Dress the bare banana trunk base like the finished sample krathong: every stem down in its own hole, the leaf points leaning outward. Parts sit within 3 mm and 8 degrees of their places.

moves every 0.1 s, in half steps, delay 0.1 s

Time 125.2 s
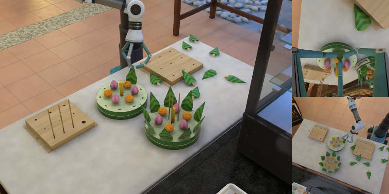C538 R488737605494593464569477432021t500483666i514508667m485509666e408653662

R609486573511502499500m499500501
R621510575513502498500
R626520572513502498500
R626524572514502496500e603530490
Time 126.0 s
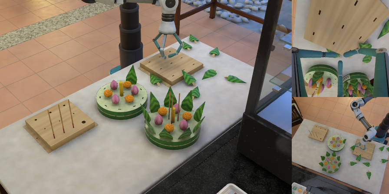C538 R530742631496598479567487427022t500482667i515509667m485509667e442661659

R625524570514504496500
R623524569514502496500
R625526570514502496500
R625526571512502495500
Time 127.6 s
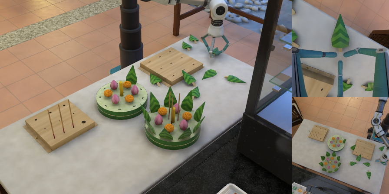C538 R590763669500600500563500423022t500482667i515509667m485509667e501671686

hold
R501502504
R502506507
R503510509
R501510509
R501510509
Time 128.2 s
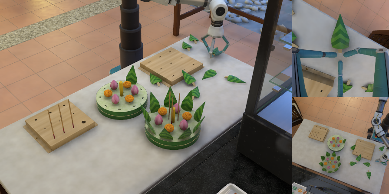C538 R590764669500600500564500423022t500482667i515509667m485509667e502672687

R501510509
R503508509
R503508509
R502506507
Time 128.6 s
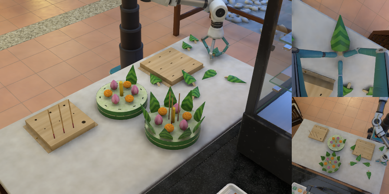C538 R591766670500600500563500423022t500482667i515509667m485509667e502673689

R500504506
R501502504
R501502504
R499504504
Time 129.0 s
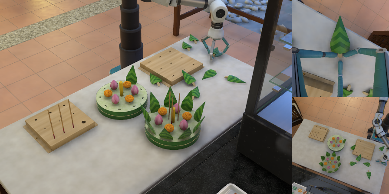C538 R591767671500600500563500423022t500482667i515509667m485509667e503673690

R499504504
Rt500500501
R499498502
Rt500499502
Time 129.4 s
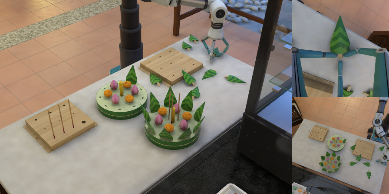C538 R591768671500600500563500423022t500483666i515509667m485509667e503674690

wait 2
Rt500499501
hold
Rt500500501i499500500m501500500
Rt500505500i496498500m504498500
hold
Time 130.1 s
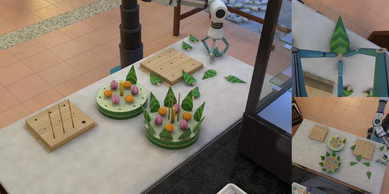C538 R591768671500600500563500423019t500484668i514508667m486508667e503673690

Rt500505500i496497500m504498500
Rt500505500i496497500m504498500
Rt500499500i501500500m504498500
Ri501500500m504498501
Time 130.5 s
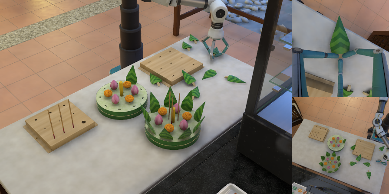C538 R591768671500600500563499423010t500488667i511507668m491505667e503673690

Rm504498500
Rm504497500
Rm501499500
R499500504t500502499i497498498m502499498
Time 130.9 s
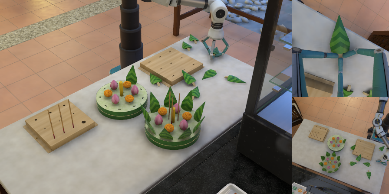C538 R591768671500600500563500423009t500487667i512507668m495503667e503673690

Rt500503499i496497498
Rm501499499
R499500502t500501500i498498499
hold
Rt500502500i498498499m502499499
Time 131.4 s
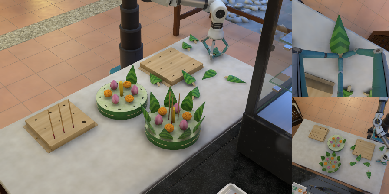C538 R591768671500600500563500423007t500488666i510506667m495503667e503674690

Ri497498499
hold
hold
Rt500502499
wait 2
R496472501500498500500
R489448501500492500500
R468424494501474498500i498498498
R443422489500454500500t500501500i499498499m501499500
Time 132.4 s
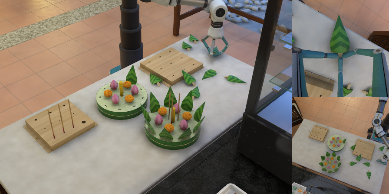C538 R590763671500600500566499424007t500488666i510506667m495503667e499672685

R422428482500438500500
R414438480501428502500t500502499i498498498m501499499e413470429
R412448479501422502500i497498498m502499499e415468436
R414456480501418502500e417464443
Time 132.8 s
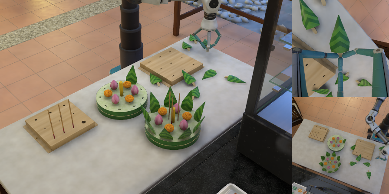C538 R577751667501600499589499454007t500488666i511506667m495503667e483667671

R413466482501416502500i497497498
R413472482501414502500
R413478482499412502500
R415484483500412500500
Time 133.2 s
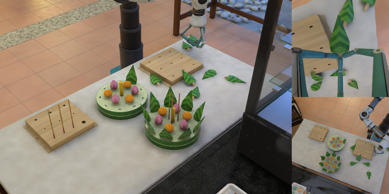C538 R562745663501600500600499503007t500488666i511506667m496503667e468663663

R416488481500412500500
R418490481501412502500
R418494481501410502500
R418498481499410502500e426474484
